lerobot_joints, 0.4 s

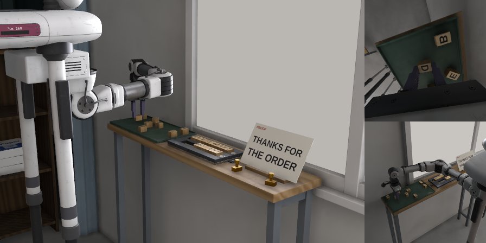R joints -1 93 -87 77 92 -93 -7, 706 387 45, 0 1 -100, 100 -8 0, 31. Torso joints 681. Base. Camera -407 -1441 564, 58 77 -25, 80 -60 0
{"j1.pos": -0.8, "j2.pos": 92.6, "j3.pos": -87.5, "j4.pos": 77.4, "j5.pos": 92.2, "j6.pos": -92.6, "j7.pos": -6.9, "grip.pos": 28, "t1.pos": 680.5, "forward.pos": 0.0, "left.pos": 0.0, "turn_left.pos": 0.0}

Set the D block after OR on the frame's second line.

{"j1.pos": -1.0, "j2.pos": 94.9, "j3.pos": -87.2, "j4.pos": 77.0, "j5.pos": 94.3, "j6.pos": -93.3, "j7.pos": -7.1, "grip.pos": 0, "t1.pos": 679.7, "forward.pos": 0.0, "left.pos": 0.0, "turn_left.pos": 0.0}
